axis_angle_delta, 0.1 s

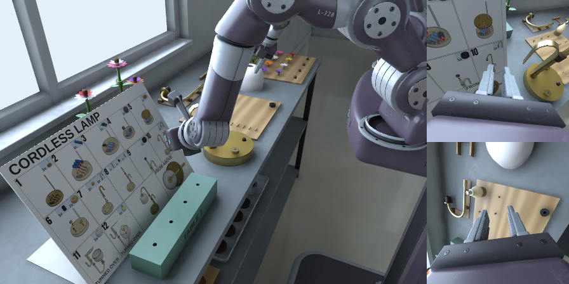R 535 -306 957, 44 -12 -89, -85 -38 -37, 39. L 541 245 954, 68 -48 -55, -57 -82 1, 20. Base. Camera 140 864 1421, 36 -76 -55, -90 -43 0

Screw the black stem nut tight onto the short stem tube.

right position: -1.2 -0.4 -1.0; rotation: 0.25 0.53 -0.81 5.6
left position: 0.0 0.0 0.0
